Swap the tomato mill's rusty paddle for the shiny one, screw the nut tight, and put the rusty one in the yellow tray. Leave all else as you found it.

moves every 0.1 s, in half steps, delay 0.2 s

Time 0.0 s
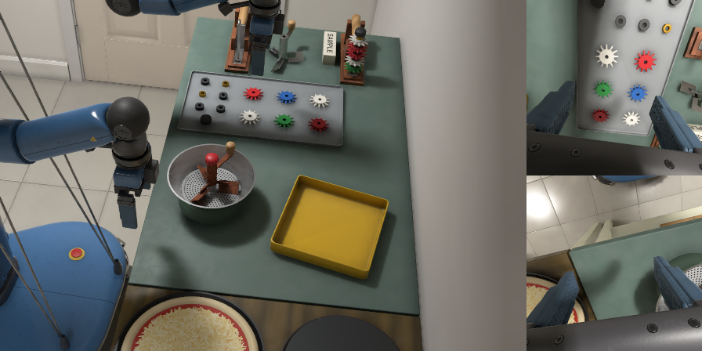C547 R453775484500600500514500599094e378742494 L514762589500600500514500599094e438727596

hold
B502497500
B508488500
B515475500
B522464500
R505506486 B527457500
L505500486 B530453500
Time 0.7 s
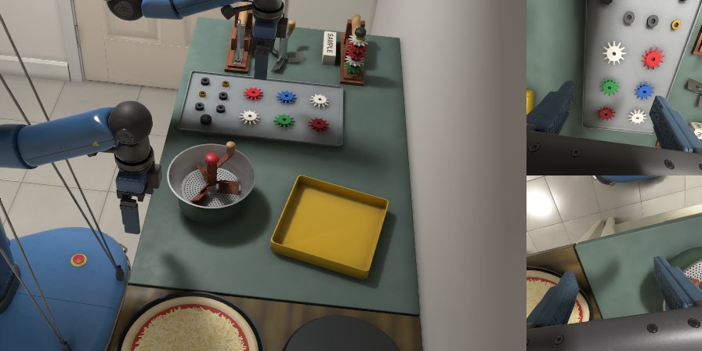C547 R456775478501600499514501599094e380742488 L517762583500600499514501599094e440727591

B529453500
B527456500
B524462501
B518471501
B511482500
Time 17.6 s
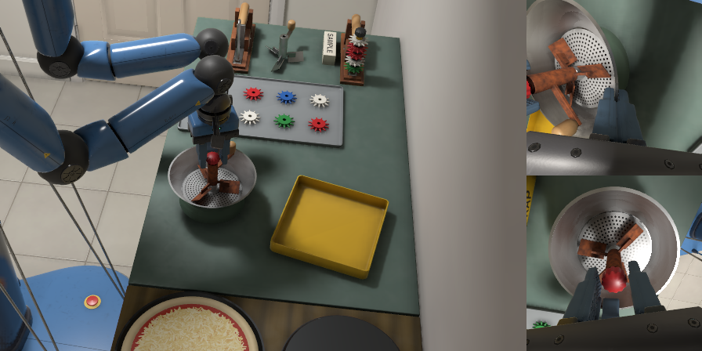C547 R489776518500600500401500489036e424733475 L488789539504586449495551586004e407743559

R500500500500606500500
R500500500500606500500
R498500499500606500500
R500498500500606500500
R500498500500606500500
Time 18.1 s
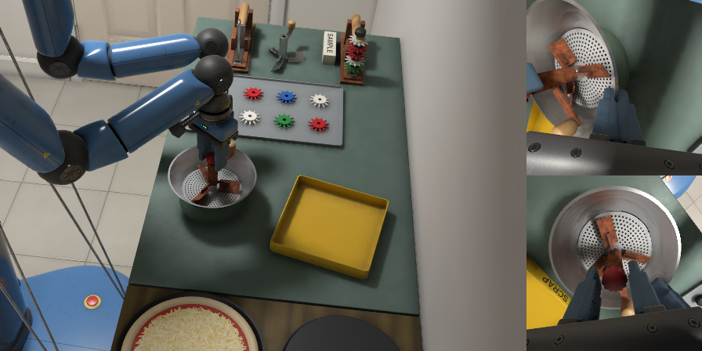C547 R489776518500600499439501580036e424733475 L488789539504586449495551586004e407743559

R500500500501606498500
R500500500501606498500
R500500500502606501500
R500500500502606501500
R498500499500608500500
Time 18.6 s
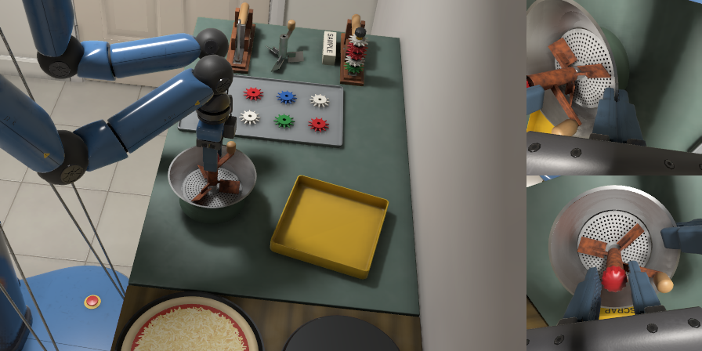C547 R489776518500600500536500593036e424733475 L488789539504586449495551586004e407743559

R498498499500606500500
R500498500500606500500
R500500500500606500500
R500500500500606500500
R500500500501606498500
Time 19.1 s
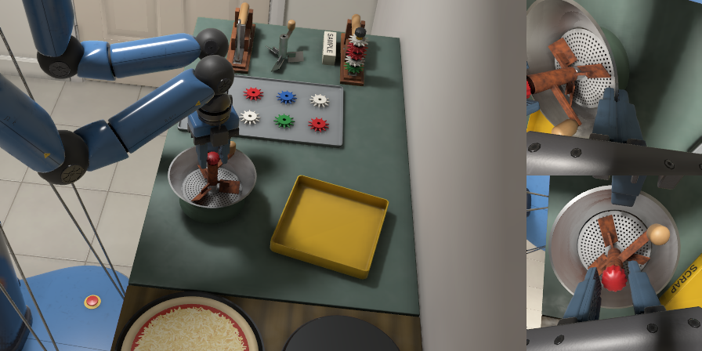C547 R489776518500600500596500527036e424733475 L488789539504586449495551586004e407743559

R500500500501606498500
R500500500500600500486
R500498500500564500500
R500498500500518500500
R498500499500462500500
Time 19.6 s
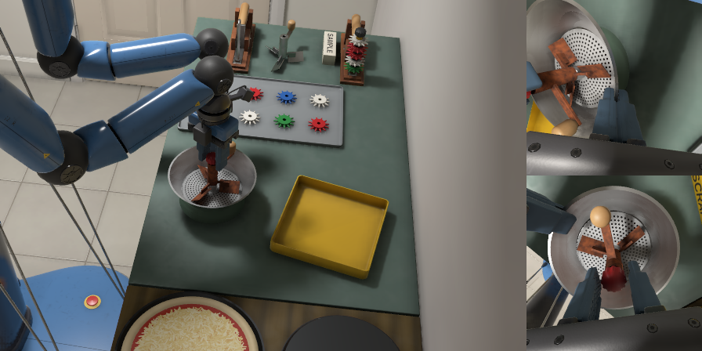C547 R489776518500600500577500437036e424733475 L488789539504586449495551586004e407743559

R498500499500414500500
R500500500497396500500
R500500500497392500500
R501500498500392500494
R501500498500392500500
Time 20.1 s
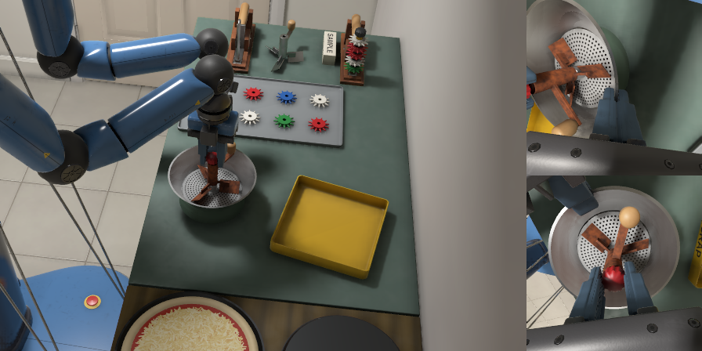C547 R489776518500600499600500491027e424733475 L488789539504586449495551586004e407743559

R501500498500392500500
R500500500500392500500
R501500498500394500500
R501500498500394500500
R501500498500392500500
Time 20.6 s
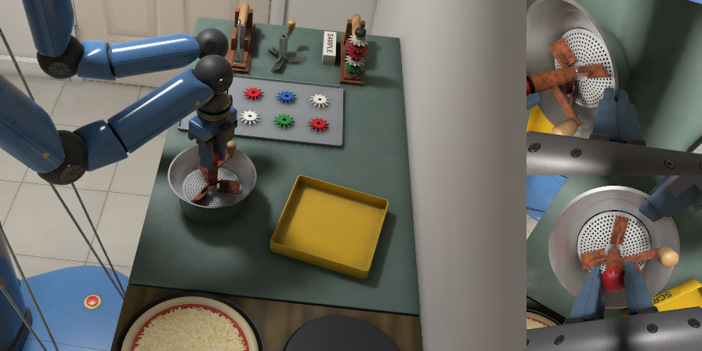C547 R489776518500600500558500581027e424733475 L488789539504586449495551586004e407743559

R500500500500392500500
R500500500497392500500
R500500500498392499500
R501500498500392500500
R501500498499392502500
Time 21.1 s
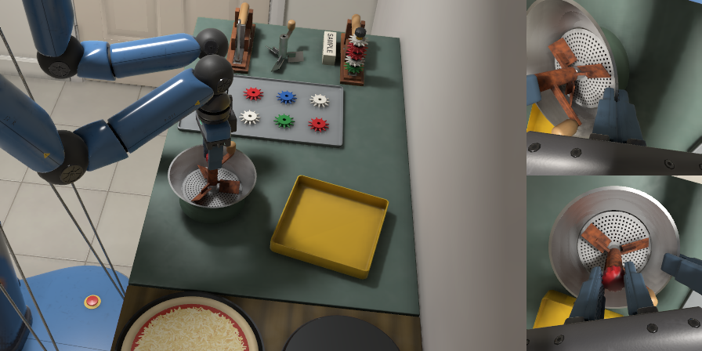C547 R489776518500600500460500592027e424733475 L488789539504586449495551586004e407743559

R501500498498394499500
R501500498498394499500
R501500498500392500500
R500500500498392499500
R500500500498394499500
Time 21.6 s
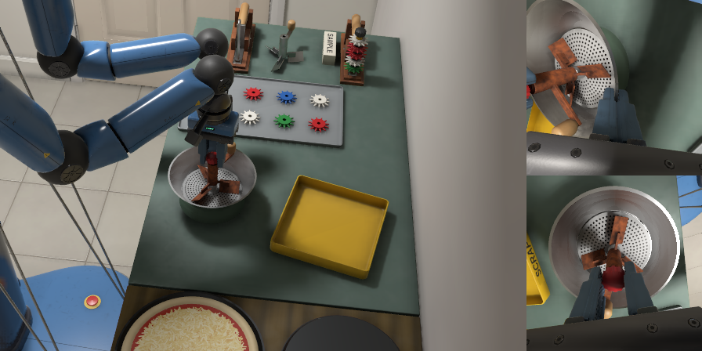C547 R489776518500600501400500502027e424733475 L488789539504586449495551586004e407743559

R500500500500392500500
R501500498500392500500
R501500498500392500500
R501500498500392500500
R500500500500394500500
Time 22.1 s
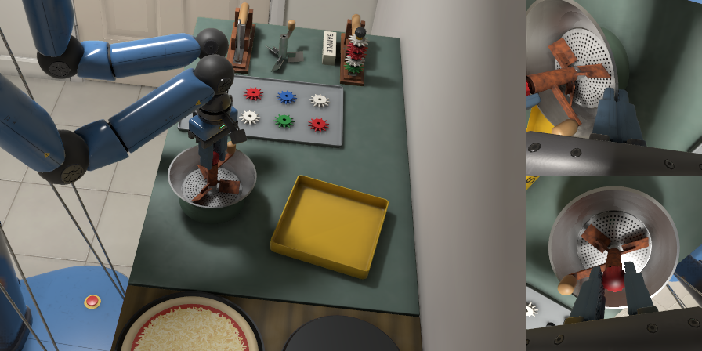C547 R489776518500600500439500421027e424733475 L488789539504586449495551586004e407743559

R500500500500394500500
R500500500500400500500
R501500498500438500500
R501500498500478500500
hold
